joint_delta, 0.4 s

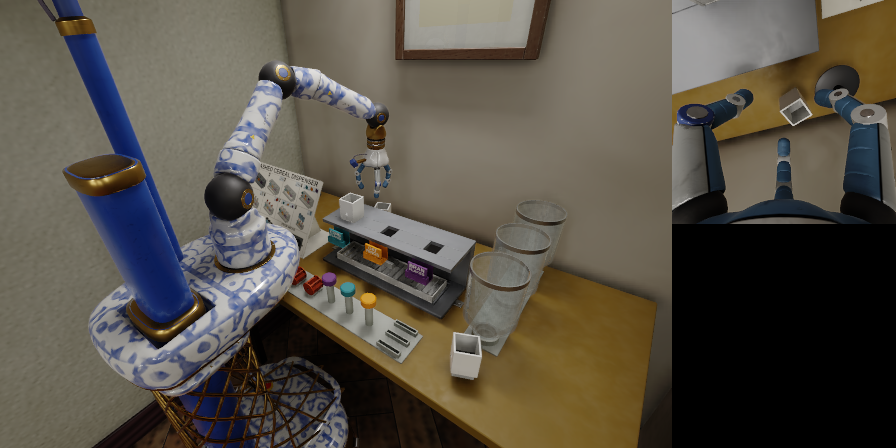R joints -16 46 -42 88 37 62 -76, 571 -83 205, -1 6 -100, 76 65 3, 78, tips 0 -47 147, 41 23 147, -41 24 146. Torso joints 579. Base. Camera -336 -655 716, 65 55 -52, 60 -79 -8

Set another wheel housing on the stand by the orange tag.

R493612477405563498686501t500500500i500500500m500500500
